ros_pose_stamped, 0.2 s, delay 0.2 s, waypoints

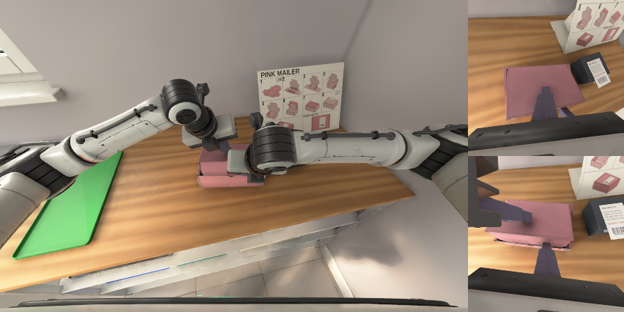R 443 -36 954, 47 10 -88, 1 -99 -10, 0. L 505 19 985, 38 -28 -88, 1 -95 31, 0. Base. Head 0 48. Camera 148 0 1356, 67 0 -74, 0 -100 0
right_pose: {position: {x: 0.4428, y: -0.0362, z: 0.9535}, orientation: {x: -0.969, y: 0.006, z: -0.241, w: 0.053}}
right_gripper: {position: 0.0000}
left_pose: {position: {x: 0.5055, y: 0.0194, z: 0.9848}, orientation: {x: 0.969, y: 0.036, z: 0.193, w: 0.153}}
left_gripper: {position: 0.0000}
base: {forward: 0.0000, left: 0.0000, turn_left: 0.000}
head: {pan: -0.001, tilt: 0.839}

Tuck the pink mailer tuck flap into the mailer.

right_pose: {position: {x: 0.4428, y: -0.0372, z: 0.9545}, orientation: {x: -0.969, y: 0.006, z: -0.243, w: 0.052}}
left_pose: {position: {x: 0.5015, y: 0.0194, z: 0.9667}, orientation: {x: 0.969, y: 0.036, z: 0.191, w: 0.152}}
base: {forward: -0.0001, left: -0.0001, turn_left: 0.000}
head: {pan: -0.006, tilt: 0.824}
